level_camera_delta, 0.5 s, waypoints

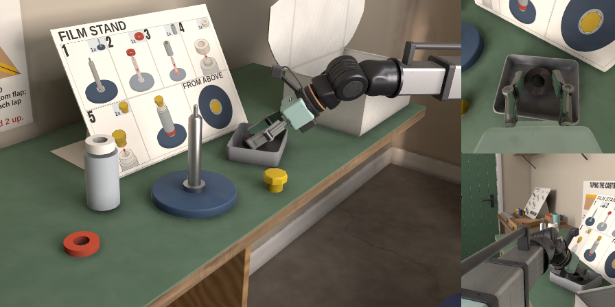R 73 487 1123, -78 63 6, 8 0 100, 52. Camera 522, 2 43 90, 100 -4 0

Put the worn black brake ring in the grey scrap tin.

R500513500500500500513
